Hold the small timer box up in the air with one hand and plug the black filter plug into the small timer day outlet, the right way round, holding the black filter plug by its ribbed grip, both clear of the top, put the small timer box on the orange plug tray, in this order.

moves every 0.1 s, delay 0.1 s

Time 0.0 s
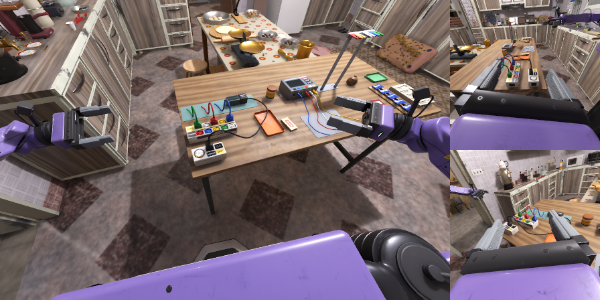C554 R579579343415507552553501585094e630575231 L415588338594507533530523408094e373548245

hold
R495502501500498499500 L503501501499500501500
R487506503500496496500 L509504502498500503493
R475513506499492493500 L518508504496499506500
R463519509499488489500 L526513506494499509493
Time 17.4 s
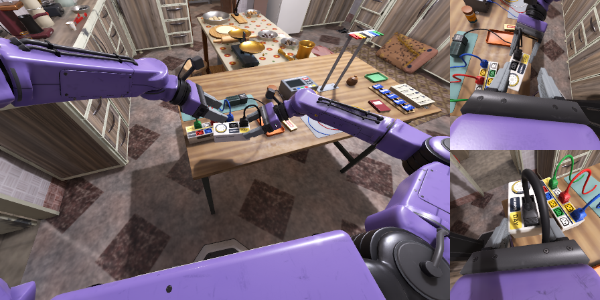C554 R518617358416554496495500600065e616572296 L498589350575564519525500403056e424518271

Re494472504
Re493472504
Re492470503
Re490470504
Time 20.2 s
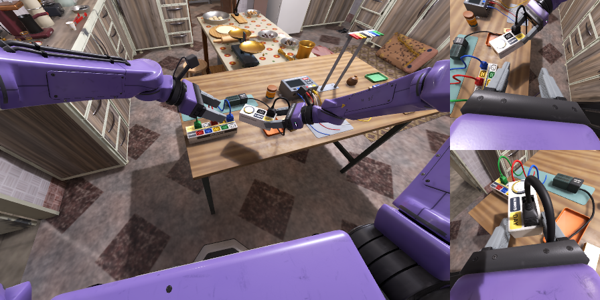C554 R548616373428552546554499584065e596525290 L497587349577560520525500403060e421518270

R546498519500526501500
R545498519501526501500e520505485
R546498519501526501500
R546497519501526501500
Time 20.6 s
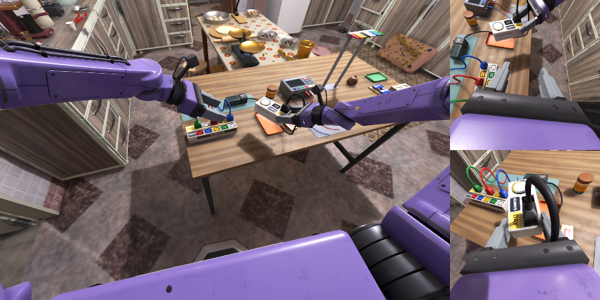C554 R562615379444551565575499566065e602526285 L497587349577560520525500403060e421518270

R546500518501526501500e517509490
R543507519501525501500e507507501
R536519519501522501500
R520538518500515501500
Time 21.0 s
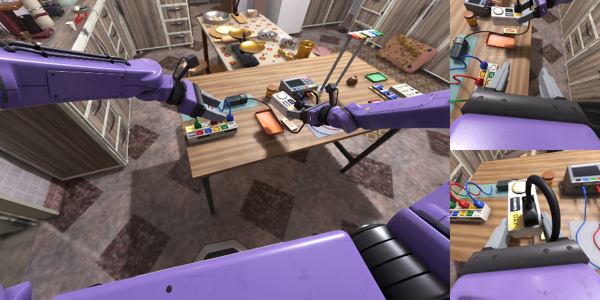C554 R576616385464550578591500542065e606529285 L497587349577560520525500403060e421518270

R504553517500509500500
R487560514
R475555510
R460537504
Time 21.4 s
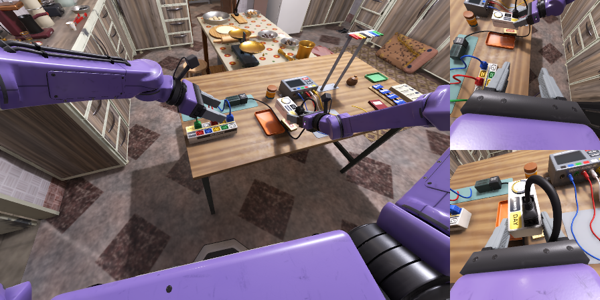C554 R578632390472551582595501532065e601538297 L497587349577560520525500403060e421518270

R451519498
R452506495
R461501495
R476500497
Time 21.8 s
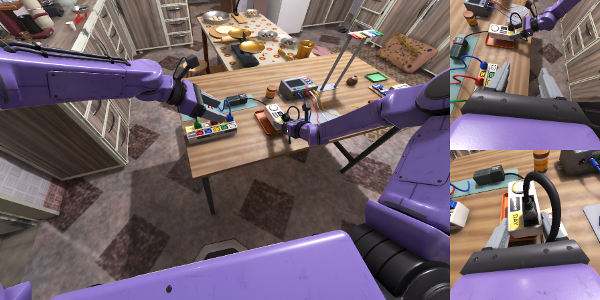C554 R564639390473551582595500531065e592539305 L497587349577560520525500403060e421518270

hold
hold
hold
hold
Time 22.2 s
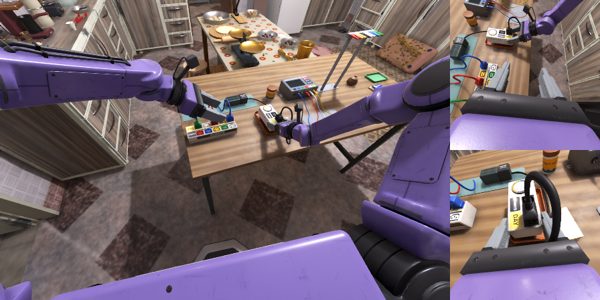C554 R560639390473551582595500532065e590539306 L497587349577560520525500403060e421518270

R500499499501500500500
hold
R501500500
R501501504501502500500
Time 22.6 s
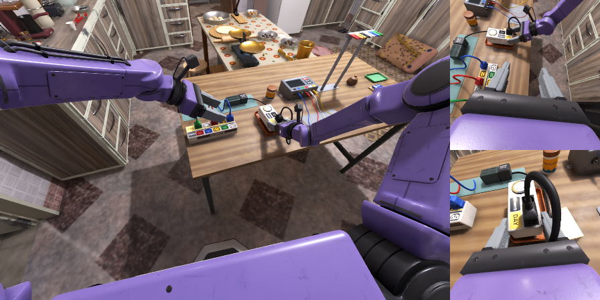C554 R560639390473551582595500532065e590539306 L497587349577560520525500403060e421518270

R501504506501503500500
R501508506
R501511504501502501500
R501513501
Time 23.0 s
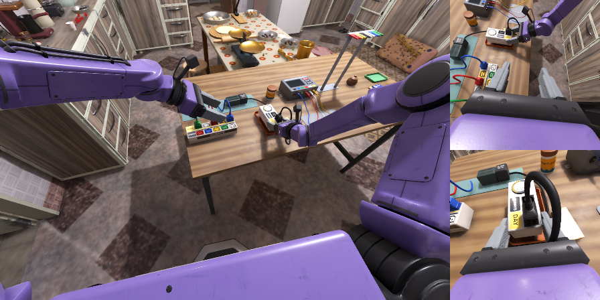C554 R561642392475550583596500529065e589541308 L497587349577560520525500403060e421518270

R501512500
hold
R500504500
hold
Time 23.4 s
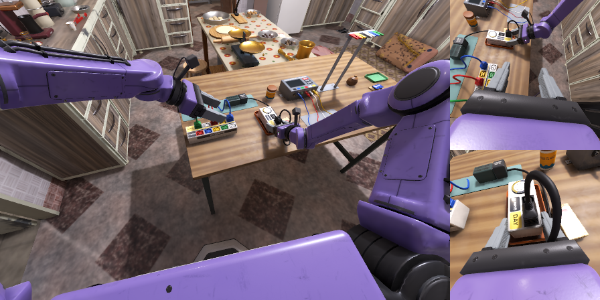C554 R561645392475550583596500529065e589543309 L497587349577560520525500403060e421518270

hold
R500500499
R500500499500500500510
R500500499500500500509
